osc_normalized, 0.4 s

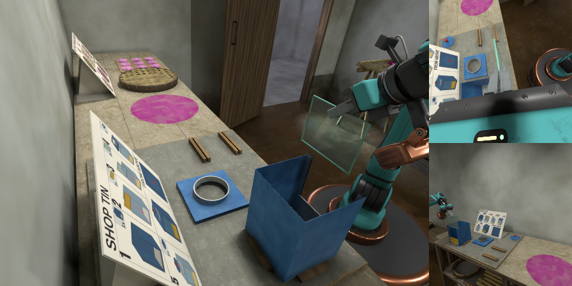R 496 334 334, 33 -63 -71, -89 -46 0, 3. Camera 753 840 565, 1 -84 -55, -100 -4 5

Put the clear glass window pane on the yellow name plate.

[-0.064, 0.199, 0.013, 0.000, 0.000, 0.000, 1.00]
